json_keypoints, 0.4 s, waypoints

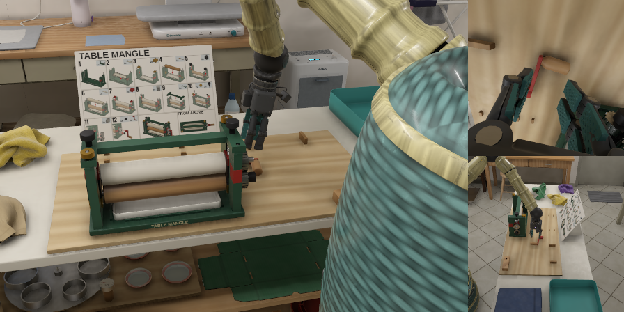R 639 -557 109, 12 13 -98, -63 77 2, 49. Base. Camera 64 462 706, 46 -74 -49, -84 -54 2
{"arm": {"points": [624.0, -572.6, 227.5, 660.3, -583.7, 108.6, 616.9, -530.7, 110.1]}, "base": [0.0, 0.0, 0.000]}

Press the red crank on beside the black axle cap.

{"arm": {"points": [651.2, -570.8, 222.0, 672.7, -597.1, 101.9, 630.1, -543.4, 102.1]}}
